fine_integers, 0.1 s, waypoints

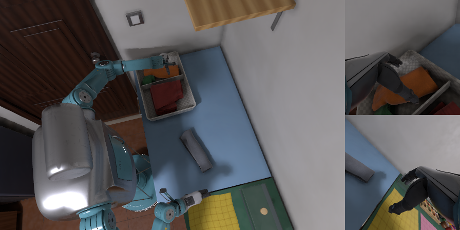R 406 -261 963, 27 0 -96, 96 0 27, 80, tips 15 -1 124, 21 94 126, 4 94 125. L 511 548 901, 20 -5 -98, -20 -98 1, 96, tips 15 12 123, 21 -106 124, 4 -106 125. Base. Camera 363 -256 2044, 5 37 -93, 95 -32 -7
40605,-26145,96300,20748,20768,2890,8050,1523,-128,12409,2108,9443,12551,427,9401,12487,51070,54836,90084,30831,-3165,3140,9600,1493,1188,12308,2083,-10559,12420,426,-10610,12541,0,0,0

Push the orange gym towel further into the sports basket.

40602,-26149,96299,20747,20767,2889,8051,1533,-101,12413,2114,9437,12554,428,9407,12482,51158,55260,88238,30806,-3340,3137,9600,1498,1187,12338,2077,-10564,12457,433,-10454,12535,-92,-1,0
